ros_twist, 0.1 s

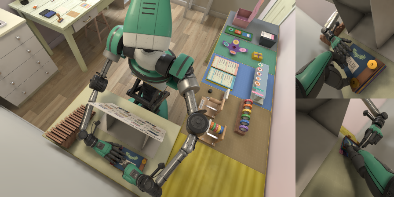R 567 86 774, -6 38 -92, -9 92 38, 30, tips 55 104 75, 27 143 98, 4 153 102, -17 145 97, -40 123 85. L 599 247 854, 9 -12 -99, 11 99 -11, 33, tips 13 -22 124, 23 -71 126, 6 -70 125, -10 -40 66, -22 -39 59. Base. Camera 620 309 1739, -44 -23 -87, -54 84 5

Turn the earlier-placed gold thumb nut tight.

right_twist: {linear: {x: 0.000, y: 0.000, z: 0.000}, angular: {x: 0.00, y: 0.00, z: 0.00}}
right_gripper: {position: 0.015}
right_thumb: {thumb_x: 0.000, thumb_y: 0.000, thumb_z: 0.000}
right_index: {index_x: 0.000, index_y: 0.000, index_z: 0.000}
right_middle: {middle_x: 0.000, middle_y: 0.000, middle_z: 0.000}
right_ring: {ring_x: 0.000, ring_y: 0.000, ring_z: 0.000}
right_little: {little_x: 0.000, little_y: 0.000, little_z: 0.000}
left_twist: {linear: {x: -0.124, y: 0.023, z: -0.002}, angular: {x: 0.00, y: 0.00, z: 0.00}}
left_gripper: {position: 0.029}
left_thumb: {thumb_x: 0.000, thumb_y: 0.000, thumb_z: 0.000}
left_index: {index_x: 0.000, index_y: 0.000, index_z: 0.000}
left_middle: {middle_x: 0.000, middle_y: 0.000, middle_z: 0.000}
left_ring: {ring_x: 0.000, ring_y: 0.000, ring_z: 0.000}
left_little: {little_x: 0.000, little_y: 0.000, little_z: 0.000}
cmd_vel: {linear: {x: 0.000, y: 0.000}, angular: {z: 0.00}}
